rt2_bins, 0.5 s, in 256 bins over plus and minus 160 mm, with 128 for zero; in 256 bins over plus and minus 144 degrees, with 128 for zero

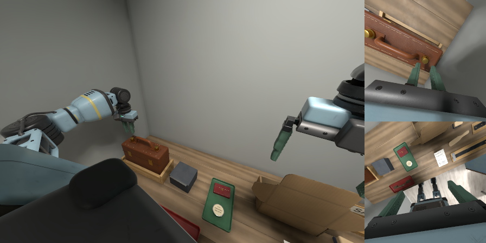R 360 -44 469, 0 0 -100, 0 -100 0, 110. L 354 641 258, 0 0 -100, -45 90 0, 26. Base. Camera 95 56 658, 67 53 -51, 62 -78 0

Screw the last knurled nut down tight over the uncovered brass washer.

0 128 128 128 128 128 128 0 122 120 137 128 128 131 103 128 128 128
